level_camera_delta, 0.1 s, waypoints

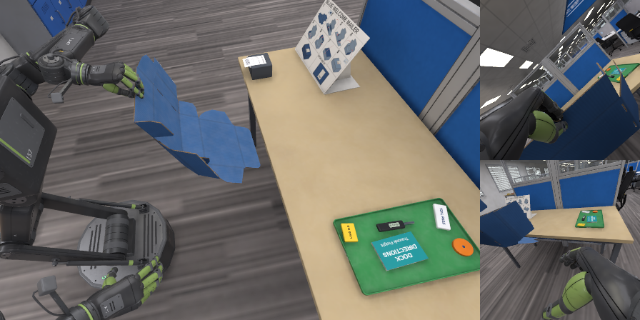R -311 663 163, -14 71 69, 98 1 20, 92, tips 14 -6 124, 21 100 125, 4 100 125, -13 101 121, -28 100 105. L -345 501 624, 55 83 10, -83 56 2, 0, tips 15 -39 123, 21 -51 126, 3 -49 125, -12 -47 122, -28 -49 109. Base. Camera 1664, -6 81 58, 100 7 0

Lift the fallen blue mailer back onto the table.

R500500500500500500499t500500500i500499500m499499500r501500500l500500500 L500471500500500499500t499466482i497528485m501508495r500507496l500500500 B499500500
